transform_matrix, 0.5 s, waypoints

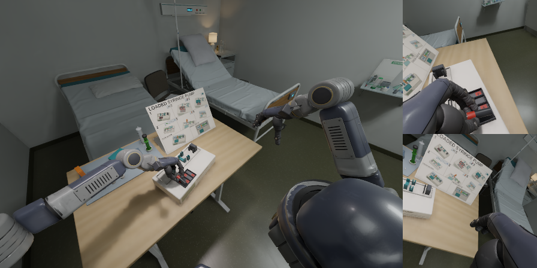R 381 -450 1159, 0 0 -100, 100 0 0, 96, tips 15 -12 123, 21 106 124, 4 106 125, -13 107 122, -28 104 102. L 473 -101 956, -33 -21 -92, -52 86 -1, 8, tips 16 -35 125, 24 -58 125, 7 -57 126, -10 -43 56, -22 -42 51. Base. Head -26 40. Camera 110 -39 1514, 68 -33 -65, -44 -90 0
right matrix: 0.000 1.000 -0.003 0.381 1.000 0.000 0.002 -0.450 0.002 -0.003 -1.000 1.159; gripper: 0.096; thumb: 0.015 -0.012 0.123; index: 0.021 0.106 0.124; middle: 0.004 0.106 0.125; ring: -0.013 0.107 0.122; little: -0.028 0.104 0.102
left matrix: -0.788 -0.517 -0.334 0.473 -0.472 0.856 -0.212 -0.101 0.395 -0.010 -0.918 0.956; gripper: 0.008; thumb: 0.016 -0.035 0.125; index: 0.024 -0.058 0.125; middle: 0.007 -0.057 0.126; ring: -0.010 -0.043 0.056; little: -0.022 -0.042 0.051
base: 0.000 0.000 0.000
head: -0.450 0.705

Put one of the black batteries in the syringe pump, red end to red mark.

right matrix: 0.000 1.000 -0.001 0.380 1.000 0.000 0.001 -0.450 0.001 -0.001 -1.000 1.159
left matrix: -0.791 -0.532 -0.301 0.469 -0.492 0.846 -0.205 -0.102 0.364 -0.014 -0.931 0.942; gripper: 0.000; thumb: 0.018 -0.048 0.121; index: 0.022 -0.051 0.123; middle: 0.006 -0.050 0.123
